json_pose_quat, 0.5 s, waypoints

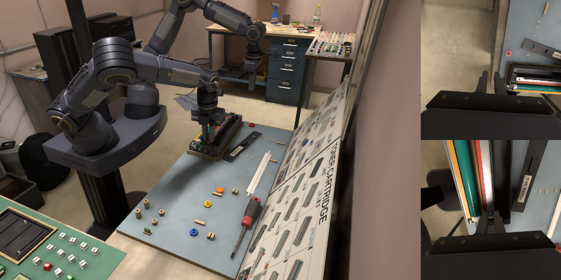R 446 25 83, 0 1 -100, 100 0 0, 13. L 502 345 166, 0 0 -100, 1 -100 0, 14. Base. Camera 818 -738 636, -36 75 -55, 91 42 -2
{"right": {"position": [0.446, 0.025, 0.083], "rotation": [0.001, -0.706, -0.708, -0.003], "gripper": 0.013}, "left": {"position": [0.502, 0.345, 0.166], "rotation": [0.002, 1.000, 0.003, -0.002], "gripper": 0.014}, "base": [0.000, 0.000, 0.000]}

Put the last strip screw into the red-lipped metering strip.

{"right": {"position": [0.446, 0.022, 0.094], "rotation": [0.001, -0.707, -0.707, -0.002]}, "left": {"position": [0.501, 0.367, 0.166]}}
